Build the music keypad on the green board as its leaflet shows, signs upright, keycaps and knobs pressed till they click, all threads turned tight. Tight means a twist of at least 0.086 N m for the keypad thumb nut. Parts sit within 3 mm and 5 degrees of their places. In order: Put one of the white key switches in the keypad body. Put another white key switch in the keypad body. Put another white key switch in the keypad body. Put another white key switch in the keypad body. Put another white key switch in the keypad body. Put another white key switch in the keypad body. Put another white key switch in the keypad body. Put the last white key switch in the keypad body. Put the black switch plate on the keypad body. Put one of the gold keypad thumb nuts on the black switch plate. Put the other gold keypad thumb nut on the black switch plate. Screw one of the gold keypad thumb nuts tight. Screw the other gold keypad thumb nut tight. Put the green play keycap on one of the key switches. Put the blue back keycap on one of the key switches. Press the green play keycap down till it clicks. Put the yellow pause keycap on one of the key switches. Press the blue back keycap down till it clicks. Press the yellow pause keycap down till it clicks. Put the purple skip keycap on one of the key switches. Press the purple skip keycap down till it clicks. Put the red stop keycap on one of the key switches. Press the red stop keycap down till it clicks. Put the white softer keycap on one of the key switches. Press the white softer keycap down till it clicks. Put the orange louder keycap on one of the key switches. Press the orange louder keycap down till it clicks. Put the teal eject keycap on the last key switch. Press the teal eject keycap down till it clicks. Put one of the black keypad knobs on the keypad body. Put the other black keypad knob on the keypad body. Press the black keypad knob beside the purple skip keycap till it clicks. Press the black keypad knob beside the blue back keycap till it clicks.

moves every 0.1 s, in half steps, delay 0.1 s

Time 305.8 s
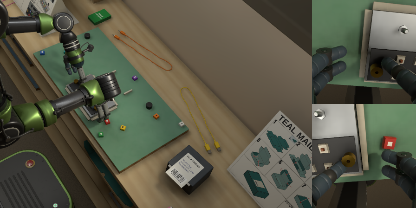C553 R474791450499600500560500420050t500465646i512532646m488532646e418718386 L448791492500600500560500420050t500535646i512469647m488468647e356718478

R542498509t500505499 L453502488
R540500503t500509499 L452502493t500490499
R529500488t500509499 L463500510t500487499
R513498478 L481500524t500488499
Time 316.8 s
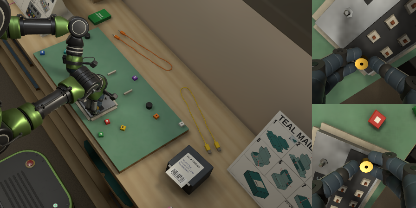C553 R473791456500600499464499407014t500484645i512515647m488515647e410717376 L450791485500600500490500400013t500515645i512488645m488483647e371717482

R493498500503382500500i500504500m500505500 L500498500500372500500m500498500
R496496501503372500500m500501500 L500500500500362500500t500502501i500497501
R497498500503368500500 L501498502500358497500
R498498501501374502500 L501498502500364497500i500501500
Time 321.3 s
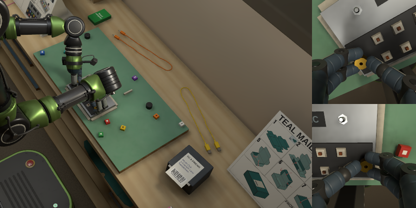C553 R472791456500600500566500425005t500488644i512510646m488510645e419718387 L450792485500600500494500400004t500511644i512490646m488488646e370717481

L497496500500530500500
hold
hold
hold
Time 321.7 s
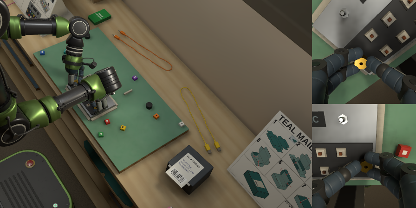C553 R472791456500600500566500425005t500488644i512510645m488510645e419718387 L450792485500600500477500403004t500511644i512490646m488488646e372717482

R499496498500522500500
R500496500500542500500
R500498500500558500500 L497498500
R500498500500564500500
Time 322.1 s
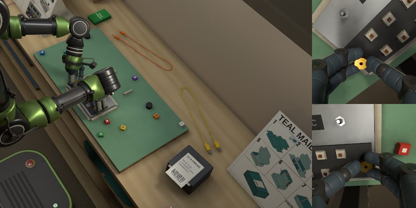C553 R472791456500600500555500416005t500488644i512509645m488511646e417718385 L450792485500600500477500403004t500510644i512490646m488488646e372717482

R500498500500566500500t500516493i500489495m500488495
R500496500500562500500t500516492
R499496498502544499500t500519491i500487494m500485493
Rt500521489i500485493m500483492
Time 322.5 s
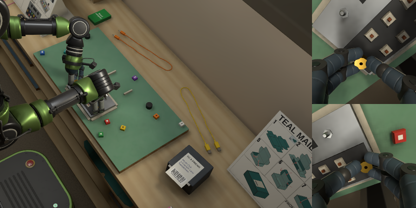C553 R472791456499600500521500402005t500488644i512509645m488512646e413718382 L450792485500600500477500403004t500510644i512490646m488488646e372717482

hold
hold
Ri500486494m500482492
hold
R500498500500512500500
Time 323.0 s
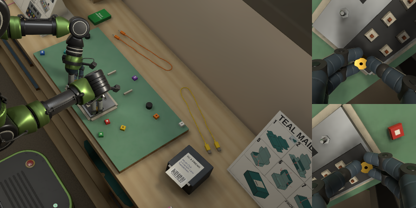C553 R472791456500600500515500401004t500488644i512508645m488512646e413718381 L450792485500600500477500403004t500510644i512490646m488488646e372717482

R500498500500534500500
R500498500499552498500
R500498500499562498500
R500498500502564499500
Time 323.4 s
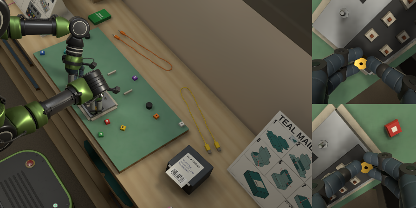C553 R473791456500600500500500400004t500489644i512508645m488512646e412717380 L450792485500600500477500403004t500510644i512490646m488488646e372717482

R500498500502566499500
R500496500502554499500
hold
Rt500520490m500480491
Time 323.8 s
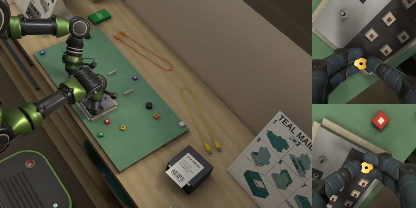C553 R473791456500600500462500408004t500489644i512508646m488512646e410717376 L450792485500600500477500403004t500510644i512490646m488488646e372717482

R497498500500506500500
hold
hold
hold
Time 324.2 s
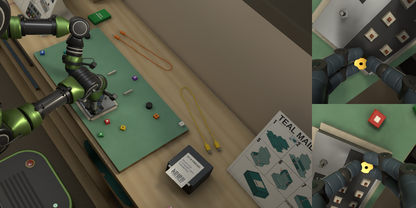C553 R473791456500600500458500409005t500489644i512508646m488512646e410717376 L450792485500600500477500403004t500510644i512490646m488488646e372717482

R499498498500500500500t500515493i500490495m500485493 Lt500484493i500512495m500514494
R499498498500498500500t500505498i500496498m500495498 L497496500500498500500t500495498i500504498m500505498
Rt500499500i500501500m500501500 Lt500501500i500499500m500499500
R497498500502490499500t500498500i500502500m500502500 L499498498500488500500t500502500i500498500m500498500
R497498500500460500500t500497500i500503500m500503500 L500498500500454500500t500503500i500498500m500497500
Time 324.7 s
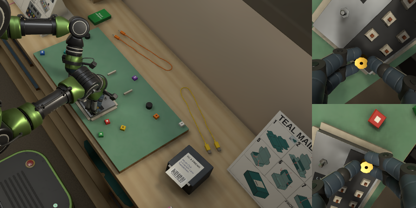C553 R473791456500600500460500409008t500487644i512510646m488514647e410717376 L450791485500600500478500402008t500513645i512488646m488486646e372717482

R494498499500426500500t500496500i500504500m500503500 L500500500500414500500t500503500i500497500m500496500
R494498499500398500500t500493500i500509500m500505500 L500500500500382500500t500506500i500493500m500494500
R494498502502384499500t500494501 L500498500500368500500i500494500
R497498502503378500500t500497501 L500498500500360500500t500505500m500498500
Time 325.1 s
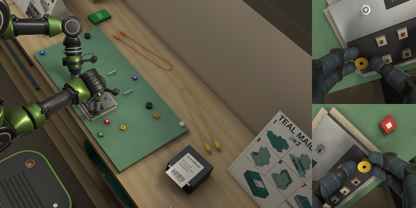C553 R472791456500600499501499400019t500481644i512516646m488518647e411717379 L450792485499600500527501404018t500517645i512483646m488481646e365718480

R496498501501380502500i500502501 L501500502500358497500t500503501
R497498500501410502500 L501500502500366497500
R499498498501448502500 L500500503502376496500
L500500500502396496500t500502501
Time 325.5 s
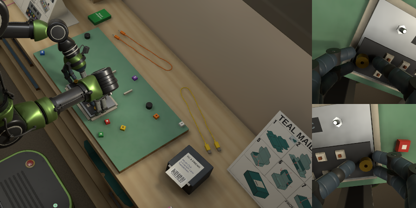C553 R472791456500600500561500421024t500479645i512520647m488520647e418718386 L450791486498600500592501461023t500520645i512480646m488480646e352718477

R500498500 L500500500502432496500
hold
L500500500
hold
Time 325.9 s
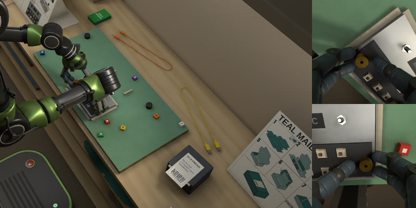C553 R472791456500600500563500423023t500479645i512519647m488520647e419718387 L450791486500600500599500490024t500521646i512480646m488480646e349718477

hold
Rt500501500i500498500m500498500 L497500500500498500500t500499500i500501500
R499498498500498500500t500504500i500494500m500495500 Lt500495500i500504500m500504500
R499498498500496500500t500504500 L497500500500496500500
R499500498t500504500i500494500m500495500 Lt500495500i500504501m500504501
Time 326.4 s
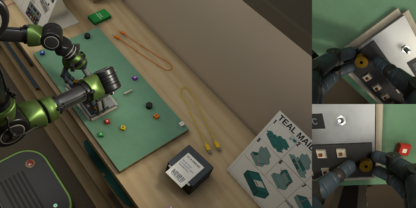C553 R472791456500600500564500423018t500482645i512516647m488517647e419718387 L450791486500600500600500491019t500519646i512482646m488482646e349718477

R497500500500496500500t500504500i500494500m500495500 L499500498500496500500t500495500i500504501m500504501
Rt500504500i500494500m500495500 Lt500495500i500505500m500505500
Rt500504500i500499499m500495500 Lt500495500i500506500m500506500
R497498500500498500500t500501500i500497499m500499500 L497500500500498500500t500495500i500502500m500506500
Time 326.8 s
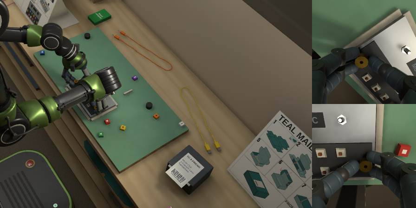C553 R472791456500600500565500424010t500486646i512512648m488513647e419718387 L451791486500600500600500493009t500513646i512486647m488487647e349718477

Rt500509496i500490496m500493497 Lt500495498i500505498m500504498
R499500498500500500500t500517492i500483493m500486494 L497500500500500500500t500487493i500512494m500510495
R499500498500518500500t500519490i500481491m500484492 L499502498500518500500t500479487i500518491m500516491
R499498498500536500500t500519490m500484493 L499500498500538500500t500477487i500520491m500518492
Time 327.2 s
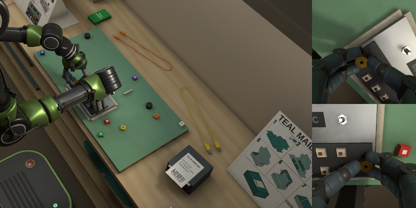C553 R472791456500600500565500424006t500488645i512510647m488511646e419718387 L450791486500600500600500493006t500512645i512487647m488489646e349718477

R497498500500552500500t500520490i500483492m500484493 L499498498500552500500m500516493
R500496500500558500500t500520489i500483492m500483492 L499498498502558499500i500520491
R500498500502560499500t500521489i500482492m500482492 L499498498499560498500
R500498500502558499500 L499498498499560498500
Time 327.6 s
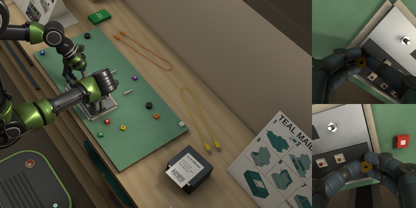C553 R472791456499600500537500407005t500488644i512508646m488511646e415718384 L450792485499600500592501460004t500511644i512489646m488490646e351718477

R500498500500558497500i500483492m500482491 L499498498499560498500
R500498500500556500500 L499498498500558500500
R500498500502540499500 L499498498500558500500
R498498501502522499500 L499498498500558500500
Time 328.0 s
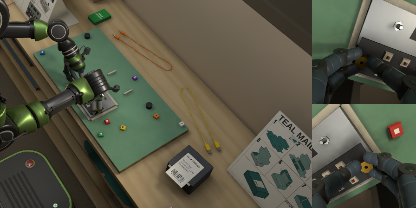C553 R472791456500600500509500400005t500488644i512507646m488513647e413718381 L450792485500600500576501435004t500511644i512489646m488490646e354718477

Ri500486493m500478490 L499498498499560498500
L497498500499560498500
L497498500497560500500
L497498500498560501500
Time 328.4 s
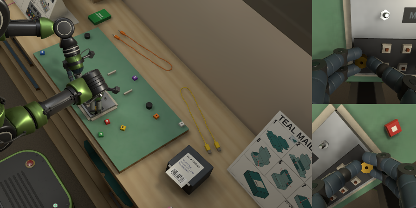C553 R473791456500600500503500400004t500489644i512506646m488513647e412718380 L450792485500600500549500413004t500511644i512489646m488490646e359718479

L499498498500560500500
L499498498500558500500
L499498498500558500500
L497498500500558500500
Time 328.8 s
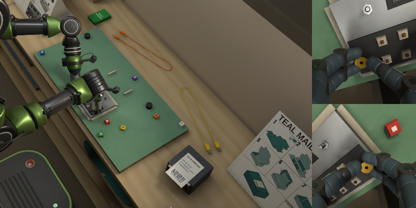C553 R473791456500600500503500400004t500489644i512506646m488513647e412718380 L450792485500600500516500401004t500511644i512489646m488490646e364718480

L497498500500560500500
Ri500487494m500477489 L499498498500556500500
L499498498498540501500
hold
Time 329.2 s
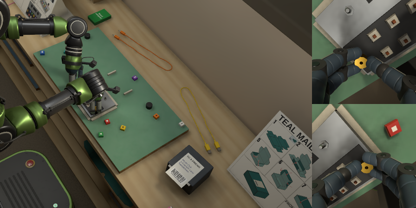C553 R473791456500600500503500400004t500489644i512507646m488513647e412718380 L450792485500600500480500402004t500511644i512489646m488490646e371717482

hold
R497498500
hold
hold
R497498500500520500500
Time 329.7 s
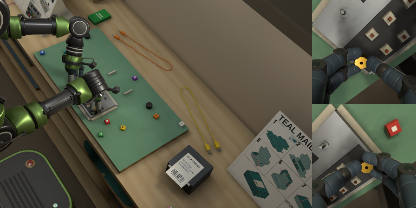C553 R473791456500600500503500400004t500489644i512507646m488513647e412718380 L450792485500600500477500403004t500511644i512489646m488490646e372717482

R497498500500540500500
R497498500500554500500
R497498500500558500500t500520490i500489495m500476488
R498498501502558499500
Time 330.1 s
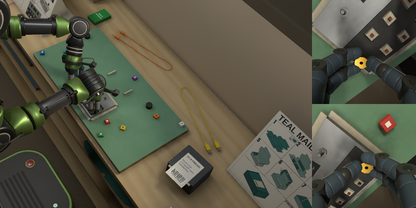C553 R473791456500600499481499402002t500489644i512505645m488513647e411717378 L450792485500600500477500403004t500511644i512489646m488490646e372717482

R497496500502556499500
R497496500502540499500
Ri500493496m500475487
hold
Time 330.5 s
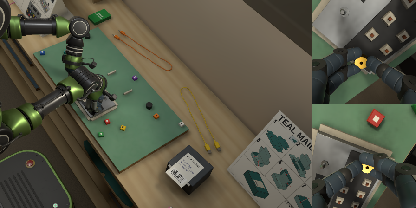C553 R473791456500600500454500411001t500490643i512502645m488513647e410717376 L450792485500600500477500403004t500511644i512489646m488490646e372717482

Ri500495497
hold
Lt500479489m500517492
Rt500510496i500498499m500486495 Lt500489495i500510496m500509496
Rt500499500i500499500m500499500 Lt500499500i500501500m500501500
R497498500500500500500t500498500i500501500m500501500 L499498498500498500500t500501500i500499500m500499500
R497498500500498500500t500497500i500503500m500502500 L500498500502496499500t500503500i500498500m500498500
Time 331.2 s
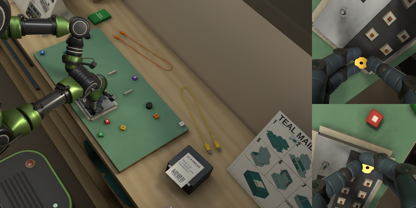C553 R473791456500600500453500412003t500489644i512503645m488515647e410717376 L450792485500600500477500403006t500511645i512488646m488489646e372717482

R494500499498478501500t500497500i500505500m500502499 L500500500502476499500t500503500i500497500m500497500
R492500499498444501500t500493500i500514501m500505499 L502500499502444499500t500507500i500494500m500493500
R490500500498412501500t500494501i500518501m500505499 L502500499500412500500m500492500
R490498500500388500500t500495501i500520502 L500500500500390500500i500495500m500493500
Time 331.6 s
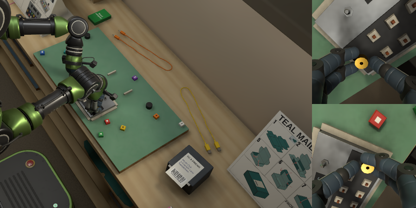C553 R473791456500600499464500407010t500485644i512505644m488518647e411717377 L450792485500600500490500401014t500516645i512484646m488485647e370717481

R493498500503376500500i500517502m500501500 L498500501500378500500t500503500m500497500
R497496502503370500500t500498501i500504501m500499500 L498500501500372500500t500502501m500500501
R498498501501378502500i500497501 L501498502499378498500m500501500
R498498501501416502500 L501498502500416497500
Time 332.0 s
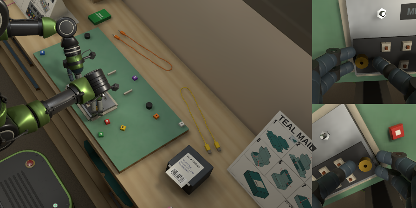C553 R472791456501600499530499405026t500480645i512525646m488521646e414718382 L450792485499600500554501416024t500520645i512480646m488479647e359718479

R497498500500456503500 L502500499500456497500
Ri500498500 L499500498i500501500
R499498498
hold
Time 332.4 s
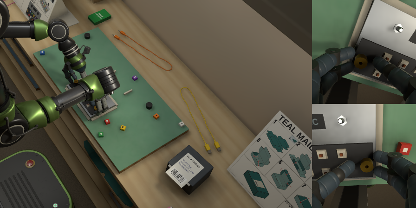C553 R472791456500600500563500422024t500479645i512521647m488520646e419718387 L451791485499600500581500441024t500521646i512480646m488480647e354718477

hold
hold
R499498498500498500500t500505500i500494500m500496500 Lt500495500i500505500m500505500
L497500500500498500500
R499498498500496500500t500505500i500494500m500496500 L497500500500496500500t500494500i500505500m500505500
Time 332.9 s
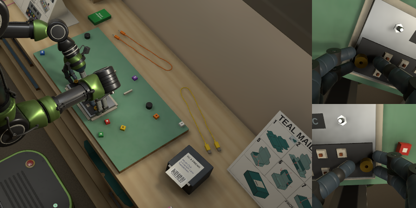C553 R472791456500600500563500423022t500480646i512519647m488520646e419718387 L451791485500600500581500442022t500520646i512481646m488481647e354718477

Rt500505500i500494500m500496500 Lt500494500i500505500m500505500
R497500500500496500500t500505500i500494500m500496500 L499500498500496500500t500494500i500505500m500505500
Rt500505500i500497499m500496500 Lt500494500i500501500m500505500
Rt500501500m500499500 Lt500495498i500504498m500504498
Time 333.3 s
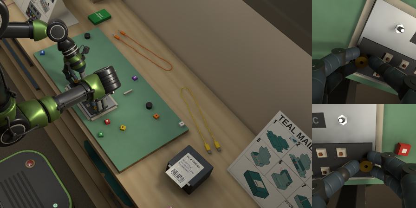C553 R472791456500600500565500424010t500486646i512512648m488515647e419718387 L450791485500600500582500443010t500513646i512486647m488486647e353718477

R497500500500498500500t500509495i500491496m500493497 L499502498500498500500t500487493i500511495m500511495
Rt500518491i500484493m500486494 Lt500480488i500518492m500518491
R499500498500500500500t500523487i500479491m500482492 L498500501500500500500t500478487i500519491m500519491
R499498498500518500500t500519490i500484493m500484493 L497498500502518499500t500479489i500518492
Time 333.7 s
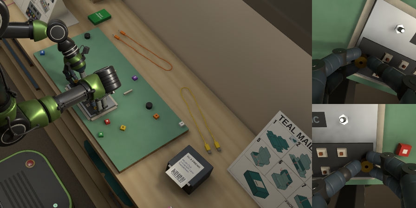C553 R472791456500600500566500425006t500489645i512510646m488513646e419718387 L451792485500600500583500444005t500511644i512488646m488488646e353718477

R499498498500536500500t500517492i500488495m500486494 L497498500502536499500t500479489i500517493m500517493
R499498498500552500500t500519491i500486494m500485494 L497498500500552500500
R499498498502558499500t500521489i500485493m500483493 L497498500500558500500m500516493
R499498498502560499500 L499498498500560500500
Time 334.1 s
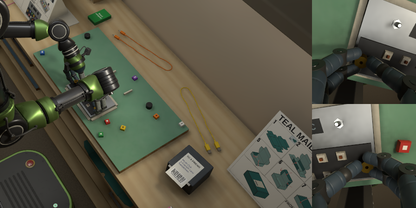C553 R472791456500600499549500413003t500489644i512506645m488513646e417718385 L450792485500600500570500428005t500511644i512488646m488489646e356718478

R499498498502560499500i500488494 L499498498499560498500
R499496498500560500500m500482492 L497498500499560498500
R496496498500558500500 L497498500500556500500
R496498498502542499500i500492496 L500498500500540500500
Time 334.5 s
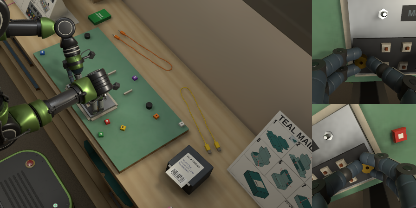C553 R472791456500600500521500402002t500490644i512503644m488514646e414718382 L450792485500600500545500411004t500510644i512488646m488489646e360718479

Rm500480491
L500498500
Ri500495497m500478490
R493498498
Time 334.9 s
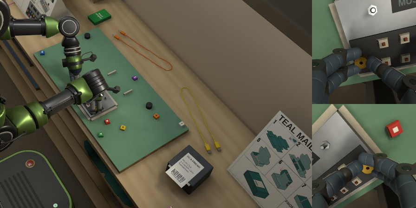C553 R473791456500600500503500400001t500490644i512501643m488516646e412718380 L450792485500600500530500404004t500510644i512488646m488490646e363718480

L500498500500502500500
hold
Rt500521489i500497499m500477490
R497498500500500500500
Ri500499500m500476489
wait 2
R499498498500500500500
Li500518492
Ri500500501m500475488
hold
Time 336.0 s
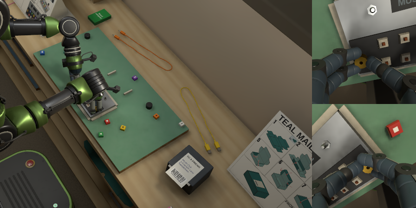C553 R473791457501600500504500400000t500491644i512500643m488516647e412718380 L450792485500600500529501404004t500510644i512488646m488490646e363718480

R499498498500500500500
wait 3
Rt500517491i500501501m500479491
Rt500507497m500492497
Rt500499500i500501500m500501500
Rt500498500i500502500m500502500
Rt500497500i500504500m500502500
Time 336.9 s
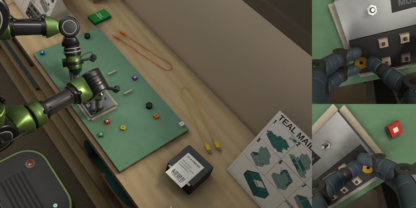C553 R473791457501600500504500400003t500489644i512500643m488518647e412718380 L450792485500600500529501404004t500510644i512488646m488490646e363718480

R497500500t500497500i500506501m500503500
Rt500491501i500518503m500507500
Ri500523504m500505500
Ri500526505m500501500
Rt500497500i500523503m500498499
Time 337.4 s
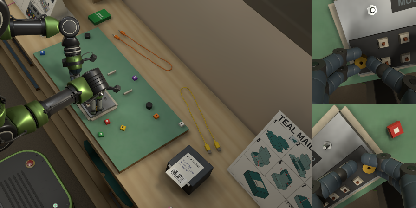C553 R473791457501600500504500400019t500481645i512510643m488524647e413718380 L450792485500600500529501404004t500511644i512488646m488490646e363718480

Ri500505501
Rt500499500i500496500m500498500
Ri500493500
Ri500495500
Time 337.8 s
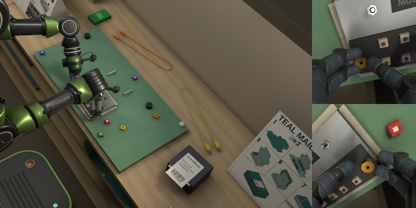C553 R473791456500600500504500400029t500478645i512526647m488522646e412718380 L450792485500600501529501404004t500510644i512488646m488490646e363718480

hold
hold
R494498495500466500500
R488500491500430500500 Li500519491m500514494
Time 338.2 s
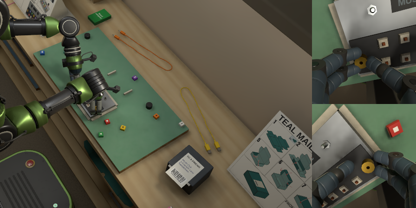C553 R473791457500600500505500400026t500478645i512521647m488521647e412718380 L450792485500600500529501404004t500510644i512488646m488490646e363718480

R487500492501402502500
R491498494501398502500
R493498498501426502500
hold
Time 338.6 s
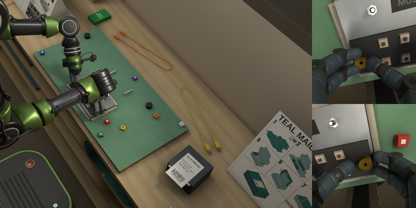C553 R471791455501600500558500419026t500478645i512521647m488521647e417718385 L450792485500600500529501404004t500510644i512488646m488490646e363718480

R497498500498486501500
R499498498
hold
hold
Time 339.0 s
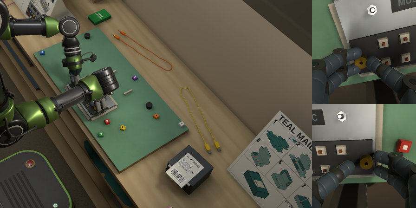C553 R471791455500600500563500423026t500478645i512521647m488521647e418718386 L450792485500600500529501404004t500510644i512488646m488490646e363718480

Rt500504500i500495500m500494500
R499500498500498500500
R499500498500496500500t500504500i500495500m500494500
Rt500504500i500495500m500494500
R498498501500496500500t500504500i500495500m500494500
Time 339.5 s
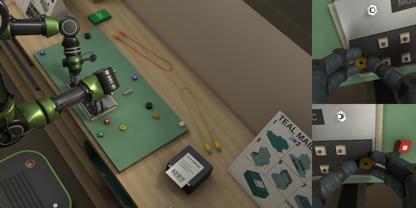C553 R471791455500600500564500423017t500482645i512517647m488516647e418718386 L450792485500600500529501404004t500510644i512488646m488490646e363718480

Rt500504501i500499500m500494500
R497498500500496500500t500504500i500500499m500494499
Rt500505500i500500499m500494499
Rt500501499i500498499m500499499
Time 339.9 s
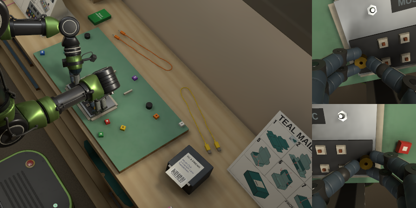C553 R471791455500600500566500425009t500487646i512517647m488508647e419718387 L450792485500600500529501404004t500510644i512488646m488490646e363718480

R500500500500502500500t500509496i500490497m500494497
R500500500500518500500t500517491i500484494m500488494
R500498500500538500500t500520490i500482493m500486493
R500498500502552499500i500482492m500490495
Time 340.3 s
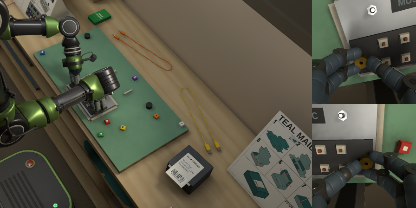C553 R471791455500600500564500423003t500489644i512515646m488504645e418718386 L450792485500600500529500404004t500511644i512488646m488490646e363718480

R500498500502558499500t500520490i500480492m500492496
R500498500500560500500t500520489i500480491
R499498498500560500500
R499498498500560500500i500480491
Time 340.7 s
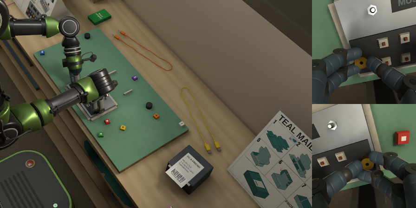C553 R471791456500600500533500406000t500491644i512515646m488495640e414718382 L450792485500600500529500404004t500511644i512489646m488490646e363718480

R498498497500556500500
R496498495500540500500
hold
R495498494500510500500
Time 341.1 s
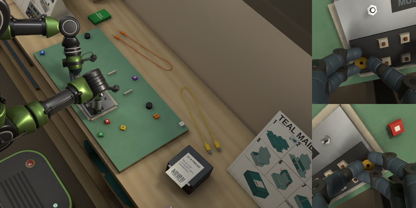C553 R472791456500600500507500400000t500491643i512514646m488494640e412718380 L450792485500600500529500404004t500511644i512489646m488489646e363718480

R492498493500504500500
hold
hold
R499498498500500500500
